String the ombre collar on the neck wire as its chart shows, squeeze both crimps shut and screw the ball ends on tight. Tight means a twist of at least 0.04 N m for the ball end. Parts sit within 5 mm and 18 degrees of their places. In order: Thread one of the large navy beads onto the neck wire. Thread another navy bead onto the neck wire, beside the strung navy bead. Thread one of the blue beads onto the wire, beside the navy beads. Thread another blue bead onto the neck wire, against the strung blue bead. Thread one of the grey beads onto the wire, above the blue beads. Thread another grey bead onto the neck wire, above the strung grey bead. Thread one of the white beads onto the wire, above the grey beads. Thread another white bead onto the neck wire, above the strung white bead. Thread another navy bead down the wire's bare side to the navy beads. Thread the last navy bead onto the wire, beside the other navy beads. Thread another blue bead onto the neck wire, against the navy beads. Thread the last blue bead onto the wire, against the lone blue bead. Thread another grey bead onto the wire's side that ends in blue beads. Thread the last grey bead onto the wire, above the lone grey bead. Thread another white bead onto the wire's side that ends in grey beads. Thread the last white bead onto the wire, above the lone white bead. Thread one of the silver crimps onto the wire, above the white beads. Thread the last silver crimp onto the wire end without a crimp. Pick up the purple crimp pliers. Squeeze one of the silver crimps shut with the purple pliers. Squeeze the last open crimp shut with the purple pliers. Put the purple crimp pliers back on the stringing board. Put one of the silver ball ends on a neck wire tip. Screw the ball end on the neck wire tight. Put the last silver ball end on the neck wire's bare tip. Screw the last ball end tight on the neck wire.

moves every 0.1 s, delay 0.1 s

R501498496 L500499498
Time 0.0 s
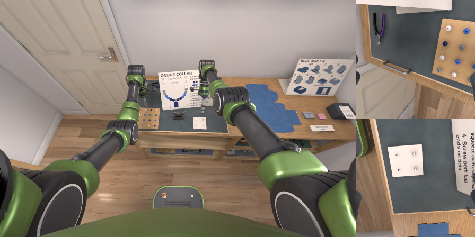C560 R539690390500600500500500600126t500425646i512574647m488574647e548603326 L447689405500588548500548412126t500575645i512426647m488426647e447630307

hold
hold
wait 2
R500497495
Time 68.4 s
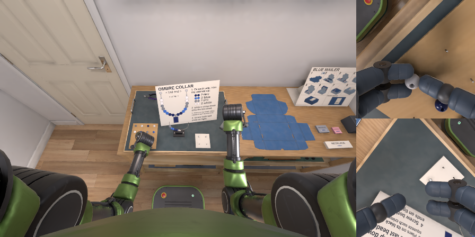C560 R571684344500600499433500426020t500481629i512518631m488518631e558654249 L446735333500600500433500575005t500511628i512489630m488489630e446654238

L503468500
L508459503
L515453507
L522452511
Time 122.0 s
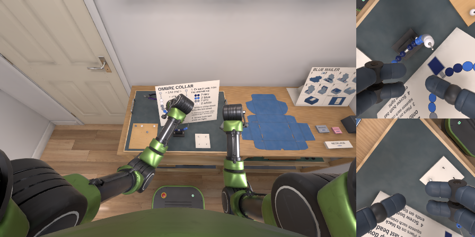C560 R571684344500600499433499426020t500481629i512518631m488518631e557654249 L492688357501600500434501575020t500519629i512482631m488482630e462649270

L437522499
L441529499
L444534500
L449541499
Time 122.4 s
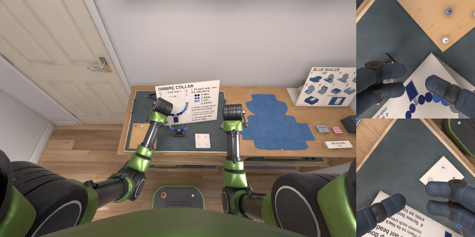C560 R571684344500600499433500426020t500481629i512518631m488518631e558654249 L469695357501600499433501575020t500519629i512482631m488482630e454652263

L453546499
L460550499
L468552499
L478547499
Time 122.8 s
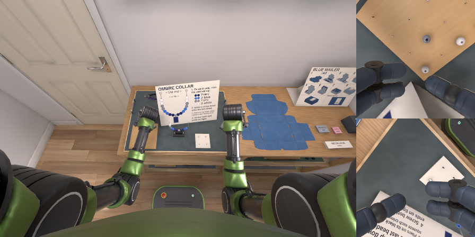C560 R571684344500600499433500426020t500481629i512518631m488518631e558654249 L452712357501600499434501575020t500519629i512482631m488482630e450653259

L487540499
L494526499
L498513499
hold
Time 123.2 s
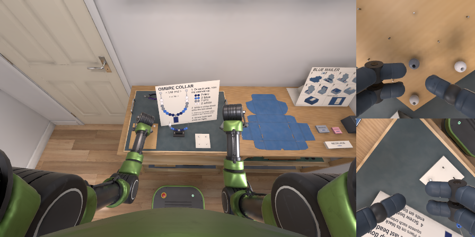C560 R571684344500600499433500426020t500481629i512518631m488518631e558654249 L446727357501600499433501575020t500519629i512482631m488482630e449653260

hold
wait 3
L501499499
hold
hold
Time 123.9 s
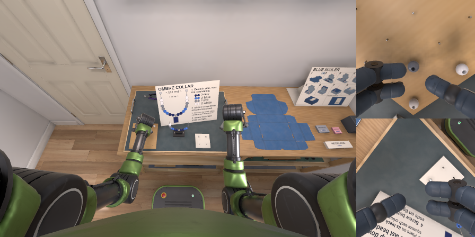C560 R571684344500600499433500426020t500481629i512518631m488518631e558654249 L446728357500600500433500575020t500519629i512482631m488482630e449653260

hold
L500507499
L500514499
L500520499
L500520499
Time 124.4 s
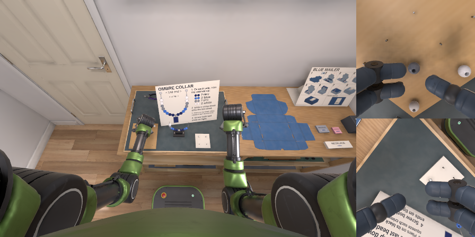C560 R571684344500600499433500426020t500481629i512518631m488518631e558654249 L446730357500600500433500575020t500519629i512482631m488482630e449653261

L499516499
L499510499
hold
Lt500501501m500500501
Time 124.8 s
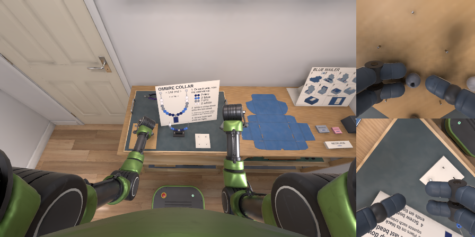C560 R571684344500600499433500426020t500481629i512518631m488518631e558654249 L446736357500600500433500575019t500518629i512482631m488482630e449653263

hold
Lt500497501i500504500m500504500
Lt500496501i500505500m500505500
Li500505500m500505500
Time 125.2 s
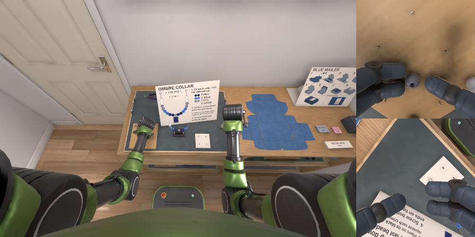C560 R571684344500600499433500426020t500481629i512518631m488518631e558654249 L446736358500600500433500575018t500518629i512483631m488482631e449653263

L501502498t500496501i500505500m500505500
Lt500496501i500505500m500505500
Lt500496501i500501500m500505500
Lt500501500i500501499m500501499
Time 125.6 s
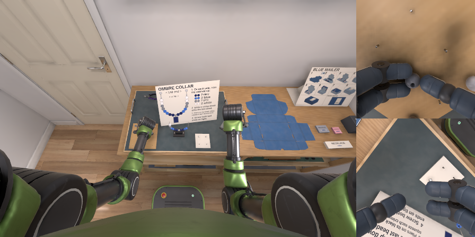C560 R571684344500600499433500426020t500481629i512518631m488518631e558654249 L446736358500600500433500575007t500513629i512488631m488488631e449653263

Lt500499498i500503498m500501498
Lt500497497i500505497m500502497
Lt500496498
hold
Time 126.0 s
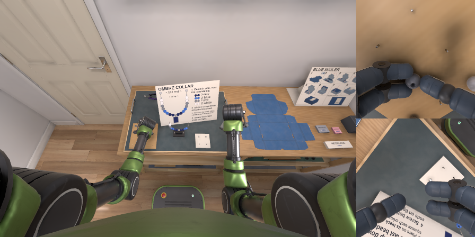C560 R571684344500600499433500426020t500481629i512518631m488518631e558654249 L446736358500600500433500575006t500512628i512489630m488490630e449653263

Li500503499m500502500
hold
hold
L500497498
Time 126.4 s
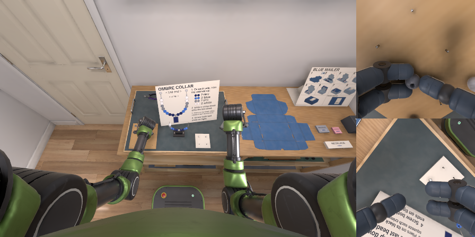C560 R571684344500600499433500426020t500481629i512518631m488518631e558654249 L446737358500600500433500575005t500512627i512489630m488490630e449652263

L500492499
L500484499
L500477499
L503467498
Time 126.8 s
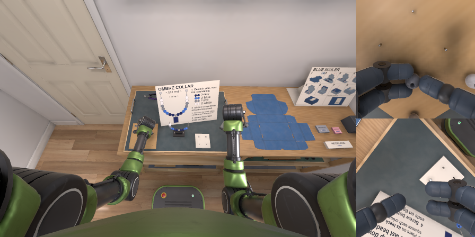C560 R571684344500600499433500426020t500481629i512518631m488518631e558654249 L446734357500600500433500575005t500512628i512489630m488490630e449653262

L508457499
L516450499
L524447499
L532448499
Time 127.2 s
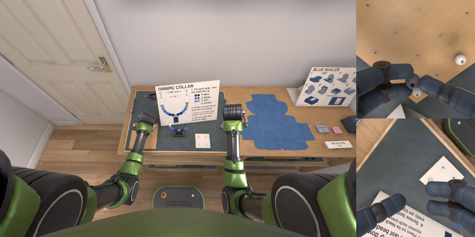C560 R571684344500600499433500426020t500481629i512518631m488518631e558654249 L449720357500600500433500575005t500512628i512489630m488490630e449653259

L538450498
L543454498
L547458498
L551464498i500504498
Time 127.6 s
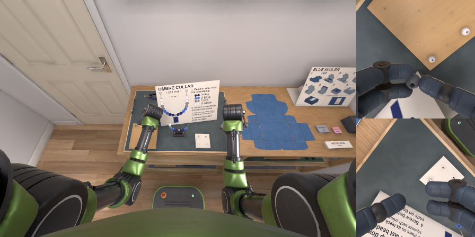C560 R571684344500600499433500426020t500481629i512518631m488518631e558654249 L462702357500600500433500575005t500512628i512489630m488490630e451653260

L554469498500500500500
L557476498
L559481498
L561488498
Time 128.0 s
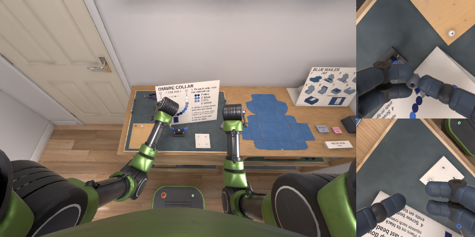C560 R571684344500600499433500426020t500481629i512518631m488518631e558654249 L481690357500600501434499575005t500512628i512489630m488490630e457651266

L562493498
L560500498
L556504498
L547507497
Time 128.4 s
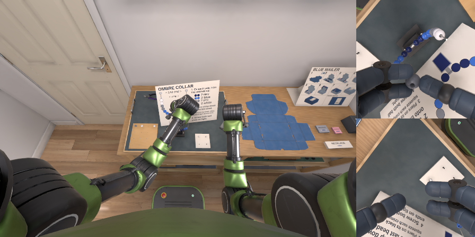C560 R571684344500600499433500426020t500481629i512518631m488518631e557654249 L503688357499600500433499575005t500512628i512489630m488490630e467648273

L537508498
L521505498
hold
hold
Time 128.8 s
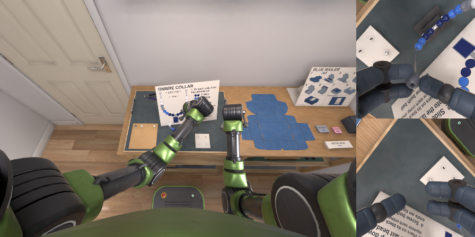C560 R571684344500600499433500426020t500481629i512518631m488518631e557654249 L518690356499600500434499575005t500512628i512489630m488490630e474644277

L499500499
hold
hold
L497503501
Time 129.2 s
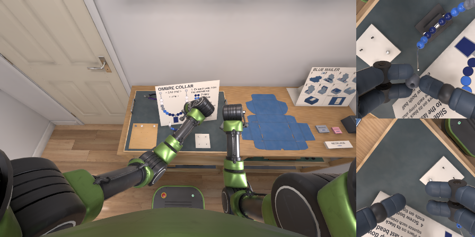C560 R571684344500600499433500426020t500481629i512518631m488518631e557654249 L518691356500600500433500575005t500512628i512489630m488490630e475644277

L494507502
L494510502
L496510500
L499509499
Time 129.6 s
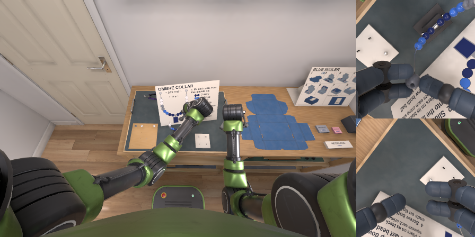C560 R571684344500600499433500426020t500481629i512518631m488518631e557654249 L517693357500600500433500575005t500512628i512489630m488490630e474644277

L500507499t500498500
L500506499t500499500i500501500m500501500
L499504499t500501500i500499500m500499500
L499502499t500502499i500498500m500498500
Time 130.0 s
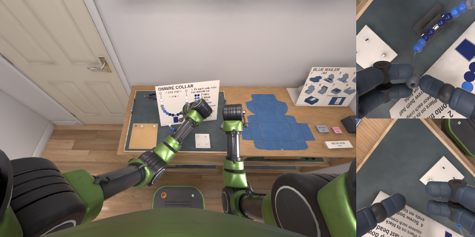C560 R571684344500600499433500426020t500481629i512518631m488518631e557654249 L517696357500600500433500575005t500512628i512489630m488490630e474644277

Lt500503500i500496500m500496500
Lt500504500i500496500m500495500
Lt500504501i500495500m500494500
Lt500503501
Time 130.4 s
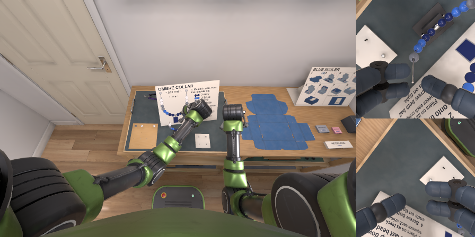C560 R571684344500600499433500426020t500481629i512518631m488518631e557654249 L517697357500600500433500575012t500515628i512486631m488486630e474644277

Lt500502501
hold
hold
L498499498t500501500
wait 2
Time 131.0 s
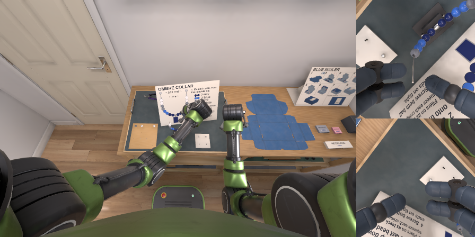C560 R571684344500600499433500426020t500481629i512518631m488518631e557654249 L517697357500600500433500575020t500519629i512482631m488482630e474644277

hold
L499493499
L498487499
L491481501
L481479502
